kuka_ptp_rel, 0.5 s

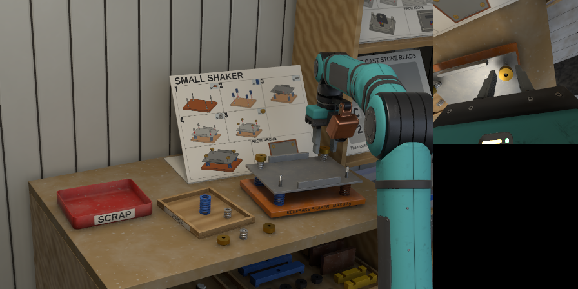R joints 41 19 80 0 81 164, 656 -512 105, 0 0 -100, -43 -90 0, 41. Camera -315 905 762, 65 -67 -36, -71 -71 3

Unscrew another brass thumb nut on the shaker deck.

PTP_REL {A1 -0.02, A2 -0.08, A3 0.08, A4 -0.10, A5 -0.17, A6 -50.60}
GRIP(0.9)
